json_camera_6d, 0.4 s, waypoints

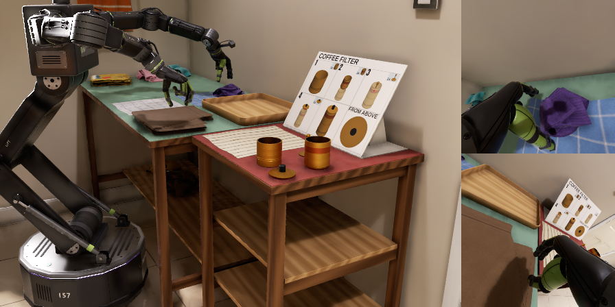R -184 -182 1691, 9 94 33, 98 -13 12, 39, tips 15 20 125, 24 74 126, 6 74 125, -10 41 66, -21 39 59. L -30 -361 2283, 1 95 31, -45 28 -85, 96, tips 15 12 123, 23 -104 125, 6 -106 125, -10 -40 67, -21 -39 60. Base. Camera 1243, -1 -95 -31
{"right": {"position": [-0.184, -0.182, 1.691], "rotation": [-0.161, -0.315, 0.935, 0.983, -0.134, 0.124], "gripper": 0.039, "thumb": [0.015, 0.020, 0.125], "index": [0.024, 0.074, 0.126], "middle": [0.006, 0.074, 0.125], "ring": [-0.010, 0.041, 0.066], "little": [-0.021, 0.039, 0.059]}, "left": {"position": [-0.030, -0.361, 2.283], "rotation": [0.891, 0.133, -0.434, -0.453, 0.282, -0.846], "gripper": 0.096, "thumb": [0.015, 0.012, 0.123], "index": [0.023, -0.104, 0.125], "middle": [0.006, -0.106, 0.125], "ring": [-0.010, -0.040, 0.067], "little": [-0.021, -0.039, 0.060]}, "base": [0.000, 0.000, 0.000]}

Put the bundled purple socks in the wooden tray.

{"right": {"position": [-0.184, -0.182, 1.690], "rotation": [-0.163, -0.316, 0.935, 0.983, -0.134, 0.126], "gripper": 0.040, "thumb": [0.015, 0.020, 0.125], "index": [0.024, 0.074, 0.126], "middle": [0.006, 0.074, 0.125], "ring": [-0.010, 0.041, 0.066], "little": [-0.021, 0.039, 0.059]}, "left": {"position": [-0.006, -0.325, 2.286], "rotation": [0.914, 0.115, -0.389, -0.405, 0.293, -0.866], "gripper": 0.096, "thumb": [0.015, 0.012, 0.123], "index": [0.023, -0.106, 0.125], "middle": [0.006, -0.107, 0.125], "ring": [-0.010, -0.040, 0.067], "little": [-0.021, -0.039, 0.060]}, "base": [0.000, 0.000, 0.000]}
